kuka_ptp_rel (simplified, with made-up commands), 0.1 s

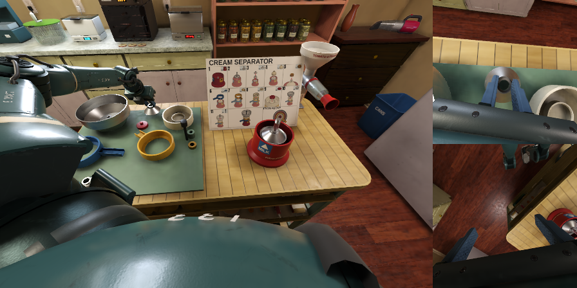R joints 143 56 -114 117 -55 97 -123, 345 -234 363, 0 0 -100, 0 100 0, 110. L joints 91 73 -118 61 -85 39 17, 510 656 73, 43 21 -88, 44 -90 0, 25. Torso joints 441. Base. Head 31 48. Camera 97 40 527, 58 34 -74, 51 -86 0

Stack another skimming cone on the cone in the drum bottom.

L: PTP_REL {A1 2.82, A2 1.21, A3 0.59, A4 3.91, A5 -3.74, A6 3.14, A7 3.52}
L: GRIP(0.0)
